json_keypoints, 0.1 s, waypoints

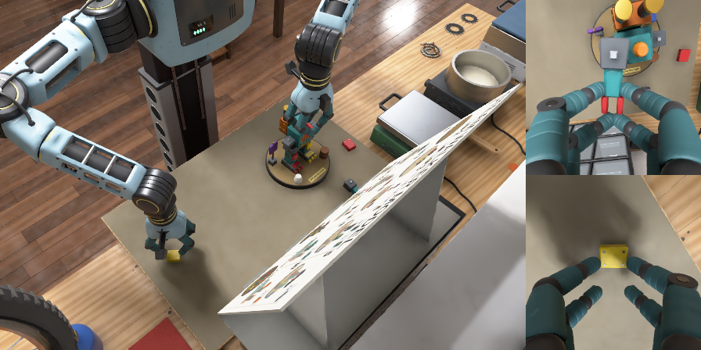R 404 -372 908, 0 0 -100, -65 -76 0, 26, tips 19 -21 131, 19 21 131, -19 21 131, -19 -21 131. L 459 -11 1092, 0 0 -100, 17 99 0, 11, tips 19 13 130, 19 -14 131, -19 -4 127, -19 5 127. Base. Camera 853 -526 1796, -42 40 -81, 67 74 2
{"right": {"points": [404.0, -372.8, 1027.5, 418.8, -354.9, 907.6, 389.4, -389.7, 907.5], "thumb": [18.7, -20.5, 131.4], "index": [18.6, 21.3, 131.0], "middle": [-18.6, 20.5, 130.9], "ring": [-18.6, -20.7, 131.0]}, "left": {"points": [458.8, -11.8, 1211.9, 461.6, 4.1, 1092.0, 456.4, -26.5, 1091.9], "thumb": [18.7, 13.0, 129.7], "index": [18.6, -14.2, 130.7], "middle": [-18.6, -4.3, 126.8], "ring": [-18.6, 5.4, 127.0]}, "base": [0.0, 0.0, 0.000]}

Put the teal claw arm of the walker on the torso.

{"right": {"points": [404.2, -373.6, 1027.4, 419.3, -355.3, 907.5, 389.3, -390.8, 907.3], "thumb": [18.7, -21.4, 130.4], "index": [18.6, 21.6, 130.9], "middle": [-18.6, 20.7, 131.0], "ring": [-18.6, -19.6, 130.7]}, "left": {"points": [464.7, -12.8, 1159.7, 465.6, -2.5, 1039.7, 465.6, -22.5, 1039.7], "thumb": [19.2, -11.1, 116.6], "index": [17.6, 23.7, 104.7], "middle": [-18.6, 21.3, 108.1], "ring": [-18.6, -21.2, 108.2]}, "base": [0.2, -0.4, 0.001]}
